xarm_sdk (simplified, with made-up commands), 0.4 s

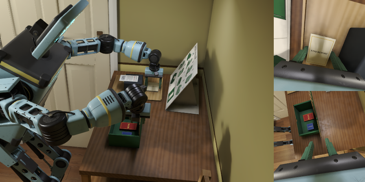R 592 -187 231, 0 45 -89, 100 0 0, 39. L 622 459 24, -1 0 -100, -100 2 1, 74. Base. Camera 700 -1239 1041, -9 84 -53, 99 12 2
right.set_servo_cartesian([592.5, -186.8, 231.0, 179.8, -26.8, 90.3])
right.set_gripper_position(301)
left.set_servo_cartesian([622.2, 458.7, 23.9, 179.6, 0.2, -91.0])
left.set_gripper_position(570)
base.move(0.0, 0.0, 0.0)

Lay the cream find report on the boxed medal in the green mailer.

right.set_servo_cartesian([592.7, -186.6, 230.9, 179.9, -26.8, 90.3])
left.set_servo_cartesian([623.0, 457.1, 64.5, 179.6, 0.2, -90.5])
left.set_gripper_position(517)
base.move(0.0, -0.1, 0.0)
